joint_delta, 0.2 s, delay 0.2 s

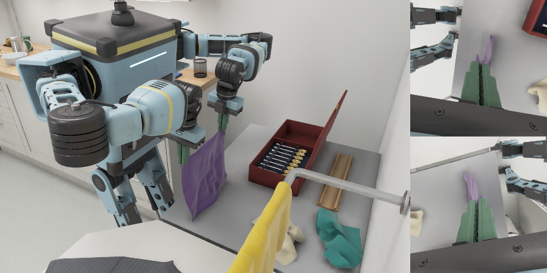R joints 105 35 -98 128 96 -83 2, 295 -114 233, -10 0 -100, -100 1 10, 2. L joints 96 37 -90 127 94 -91 0, 299 120 232, -12 1 -99, 99 -1 -12, 2. Torso joints 511. Base. Camera 747 -718 750, -45 73 -50, 86 51 -2

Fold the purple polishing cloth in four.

R515503519506561488500498 L514501521508559485510498 B500500500
